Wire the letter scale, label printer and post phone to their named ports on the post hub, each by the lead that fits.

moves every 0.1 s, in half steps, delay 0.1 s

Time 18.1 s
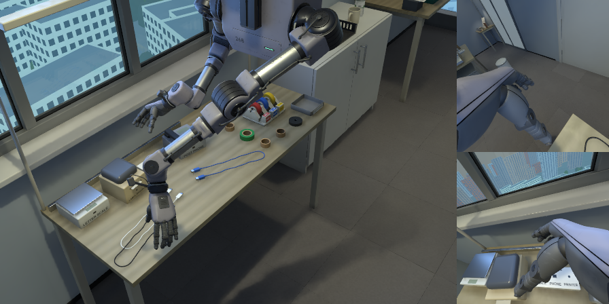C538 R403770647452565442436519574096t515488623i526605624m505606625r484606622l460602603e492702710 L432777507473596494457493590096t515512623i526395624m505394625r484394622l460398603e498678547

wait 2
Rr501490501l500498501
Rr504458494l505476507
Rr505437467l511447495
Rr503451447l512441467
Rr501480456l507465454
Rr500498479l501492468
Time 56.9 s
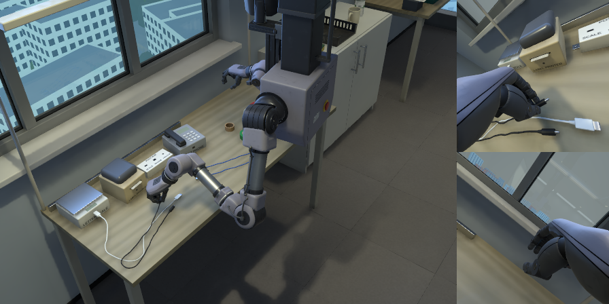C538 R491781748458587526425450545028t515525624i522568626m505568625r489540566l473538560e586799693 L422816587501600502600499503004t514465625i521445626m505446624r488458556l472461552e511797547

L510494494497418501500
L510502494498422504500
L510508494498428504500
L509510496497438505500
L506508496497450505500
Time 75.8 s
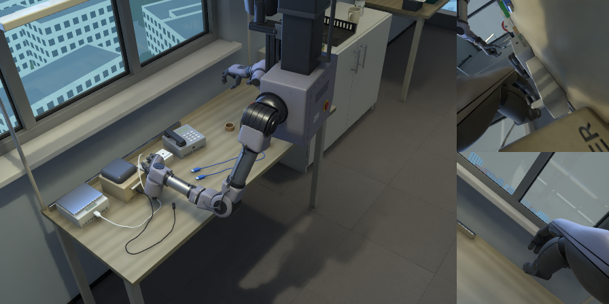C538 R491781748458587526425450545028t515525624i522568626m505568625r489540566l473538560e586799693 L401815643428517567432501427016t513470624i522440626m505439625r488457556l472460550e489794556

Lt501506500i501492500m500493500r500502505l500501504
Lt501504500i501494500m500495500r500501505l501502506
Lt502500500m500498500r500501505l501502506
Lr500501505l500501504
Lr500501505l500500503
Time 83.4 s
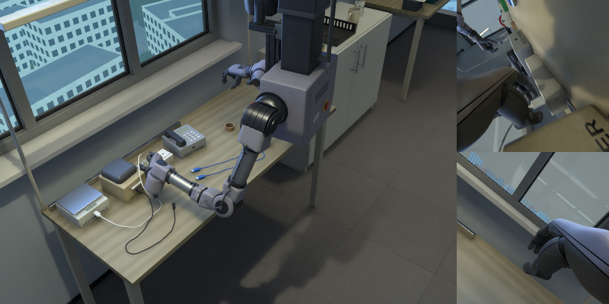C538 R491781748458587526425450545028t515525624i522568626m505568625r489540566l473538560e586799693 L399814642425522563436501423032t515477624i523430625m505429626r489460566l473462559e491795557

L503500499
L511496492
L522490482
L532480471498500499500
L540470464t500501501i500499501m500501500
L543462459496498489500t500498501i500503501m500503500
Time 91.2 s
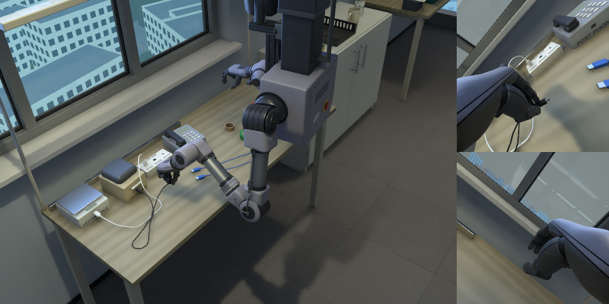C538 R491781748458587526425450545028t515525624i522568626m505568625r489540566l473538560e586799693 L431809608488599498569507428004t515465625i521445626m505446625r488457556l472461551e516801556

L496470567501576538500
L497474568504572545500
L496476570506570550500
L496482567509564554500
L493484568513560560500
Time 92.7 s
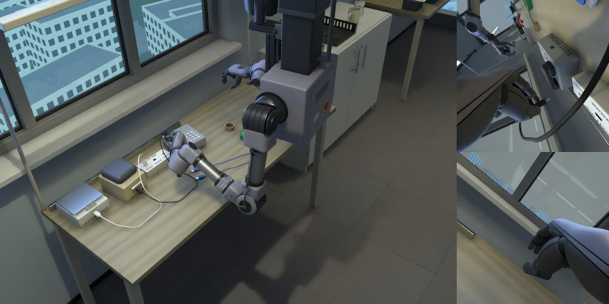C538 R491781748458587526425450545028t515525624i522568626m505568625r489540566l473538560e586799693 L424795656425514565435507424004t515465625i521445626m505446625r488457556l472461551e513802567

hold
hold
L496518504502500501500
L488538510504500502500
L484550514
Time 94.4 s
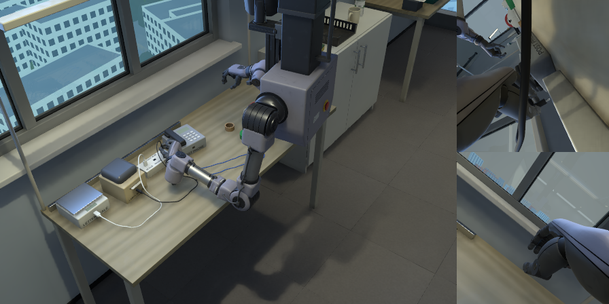C538 R491781748458587526425450545028t515525624i522568626m505568625r489540566l473538560e586799693 L417810662426510566434508425004t515465625i521445626m505446625r488457556l472461551e507801572

L498508499
L500508500
L500508500
L501508498
L501510498
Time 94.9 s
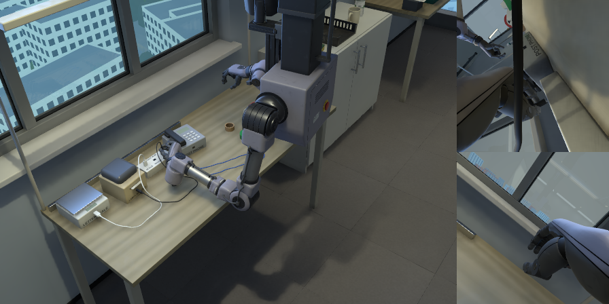C538 R491781748458587526425450545028t515525624i522568626m505568625r489540566l473538560e586799693 L417812662426510566434508425004t515465625i521445626m505446625r488457556l472461551e506801572

L501512498
L501512498
L502512496
L502516496499500497500
L502518496
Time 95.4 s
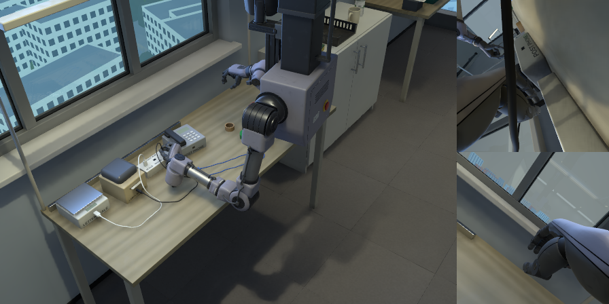C538 R491781748458587526425450545028t515525624i522568626m505568625r489540566l473538560e586799693 L417813662426509566434508425004t514465624i521445626m505446625r488457556l472461551e506801572

L504518496
hold
hold
hold
L505520494
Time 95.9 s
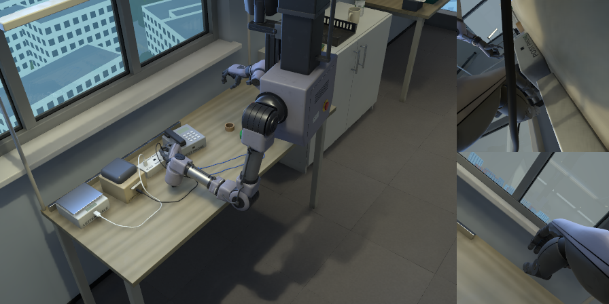C538 R491781748457587526425450545028t515525624i522568626m505568625r489540566l473538560e586799693 L417814662426511566434508425004t513465624i521445626m505446625r488457556l472461551e506801572

L506522492
hold
hold
hold
hold
L507508495
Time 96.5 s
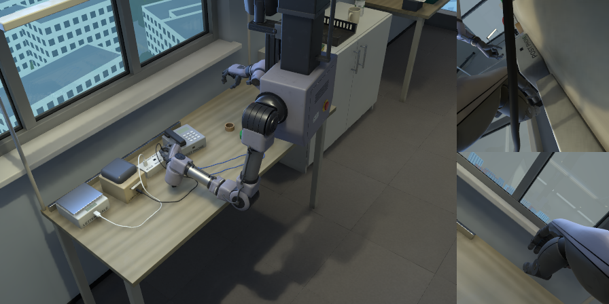C538 R491781748457587526425450544028t515525624i522568626m505568625r489540566l473538560e586799693 L417814662426512566434507425004t513465624i521444626m505446625r488457556l472461551e507801572

L506500496
hold
hold
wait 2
Lt502484494i499509496m500505497r500500501
Lt502494497i500500498m500497499r500501504l500501504
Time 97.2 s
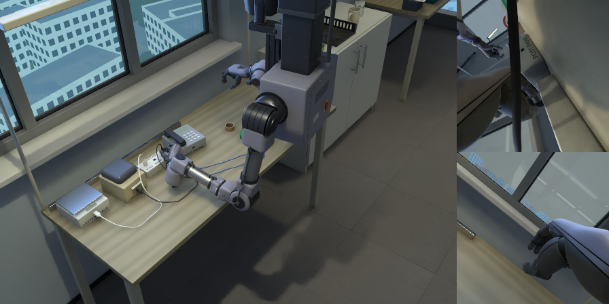C538 R491781748457587526425450544028t515525624i522568626m505568625r489540566l473538560e586799693 L417814662426512566434507425004t514465624i521445626m505447625r488457556l472461551e507801572

Lt501506500i501490500m500488501r500500507l501503506
L503500499t501510500i501488500m500486501r500502508l500502507
Lt500511501i501489500r500502506l500500505
Lt500506500i500495500
Lt500502500m500499500
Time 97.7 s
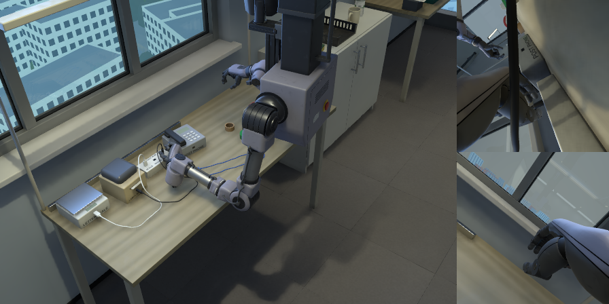C538 R491781748458587526425450545028t515525624i522568626m505568625r489540566l473538560e586799693 L418814662426511566434507425025t515473624i522433625m505433625r489460565l473463558e507801572

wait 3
L503502499
L504502497
L512498490
L525494481
L534482472
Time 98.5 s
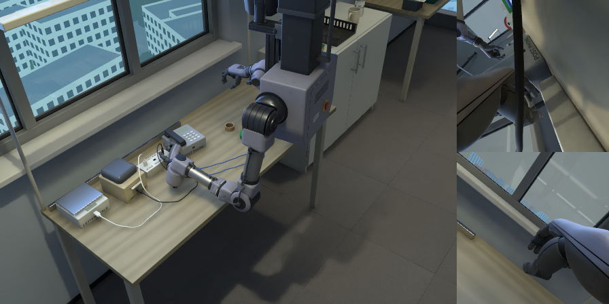C538 R491781748457587526425450545028t515525624i522568626m505568625r489540566l473538560e586799693 L419813661426511566434508425029t515475624i522431625m505431625r489460566l473462559e507802571

L539468466501500498500
L536454460498496490500
L524448452495492475500
L505446449492486458500
L487448445491478442500
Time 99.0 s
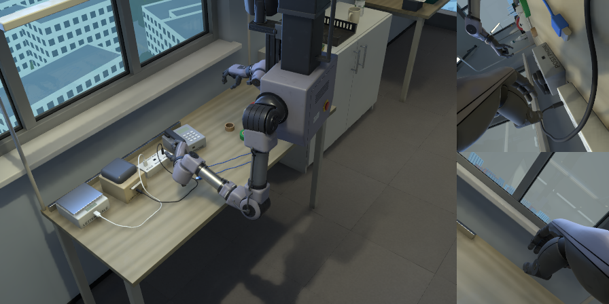C538 R491781748458587525425450544028t515525624i522568626m505568625r489540566l473538560e586799693 L427804650425522563439514422029t515475624i522431625m505431625r489460566l473462559e516801560

L476454445492468431500
L471456445496460428500
L469458446501452431500
L470460449506444438500
L471462450513440444500
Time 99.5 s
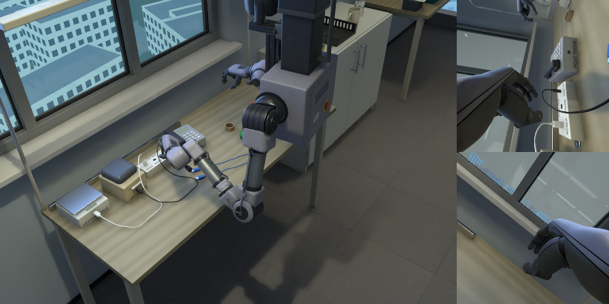C538 R491781748457587525425450545028t515525624i522568626m505568625r489540566l473538560e586799693 L421793634437568538484536408029t515475624i522431625m505431625r489460566l473462559e509799554

L471466450520436447500
L471468450525436454500
L474472453528438462500
L479476458530442468500
L483480462530448475500
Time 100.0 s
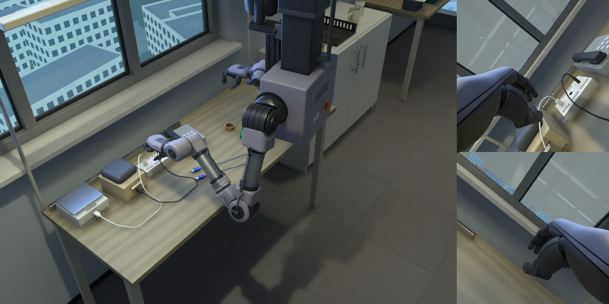C538 R491781748457587526425450545028t515525624i522568626m505568625r489540566l473538560e586799693 L415785621454585524550547427029t515475624i522431625m505431625r489460566l473462559e506799554

L485484468527456482500
L488488474521466488500
L492494485514478494500
L496498494505490498500
hold
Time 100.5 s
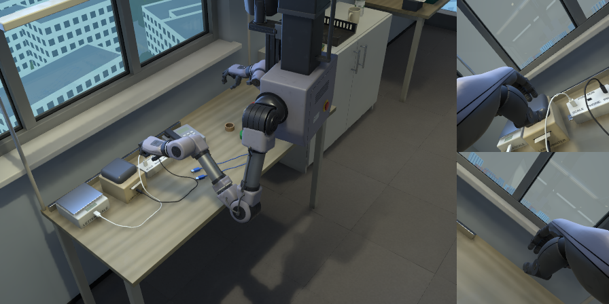C538 R491781748458587526425450545028t515525624i522568626m505568625r489540566l473538560e586799693 L412782614457586527574551456029t515475624i522431625m505431625r489460566l473462559e507799554

hold
hold
R500498500 L500498500
R500490500e500490500 L500490500e498490499
R500480500e500478500 L500480500e498478499
R500470500e501468498 L500470500e500468500
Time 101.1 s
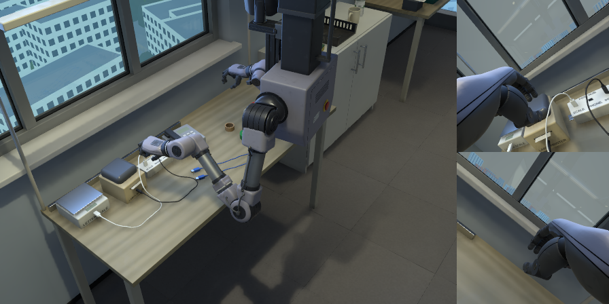C538 R491780748458587526425450545028t515525624i522568626m505568625r489540566l473538560e586799693 L412781614456586527574551457029t515475624i522431625m505431625r489460566l473462559e507798554

R500462500e500462500 L500462500e498462499
R500450500e496458504 L500452500e493458501
R500448500e495456506 L500448500e493456501
R500456500e499458502 L499454502e497458501
R500458500e500458500 L500458500e500456500
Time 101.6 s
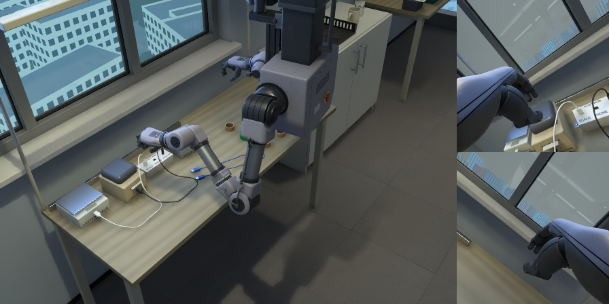C538 R491769748458587526425451545028t515525624i522568626m505568625r489540566l473538560e586789694 L412770614456586527574551457029t515475624i522431625m505431625r489460566l473462559e506789554

R500458500e500458500 L500460500e500458500
R500458500e500458500 L500458500e498458499
R500460500e501458498 L500460500e500458500
R500460500e501460498 L500460500e501458498
R500456500e500458500 L500458500e500458500
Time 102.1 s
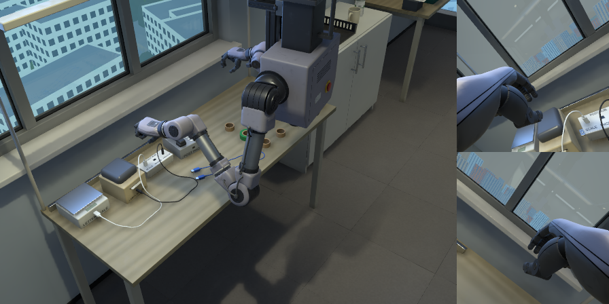C538 R491758748458587526425450545028t515525624i522568626m505568625r489540566l473538560e586778694 L412758614456586527574551457029t515475624i522431625m505431625r489460566l473462559e506777555

R500458500e500458500 L500458500e500458500
R500458500e500458500 L500458500e500458500
R500458500e500458500 L500458500e500458500
R500458500e500458500 L500458500e500458500
R500460500e500458500 L500460500e500458500
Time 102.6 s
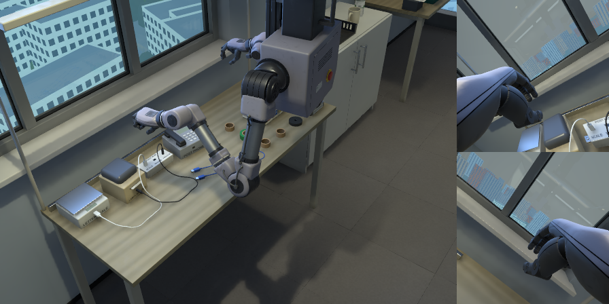C538 R491746748458587526425450545028t515525624i522568626m505568625r489540566l473538560e585766694 L412747614456586527574551457029t515475624i522431625m505431625r489460566l473462559e506766555

R500462500e501460498 L500462500e501458498
R500460500e501458498 L500460500e501458498
R500458500e500458500 L500458500e500458500
R500458500e500458500 L500458500e500458500
R500458500e501458498 L500458500e500458500
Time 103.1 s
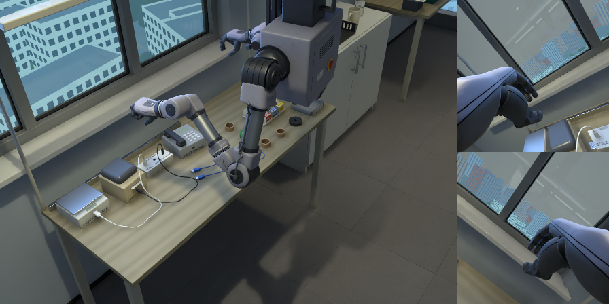C538 R491735748458587526425450545028t515525624i522568626m505568625r489540566l473538560e586755694 L412736614456586527574551457029t515475624i522431625m505431625r489460566l473462559e506755554

R500466500e503460495 L500466500e505460498
R500476500e506464492 L500476500e509464500
R500488500e503480495 L500488500e507480499
hold
hold
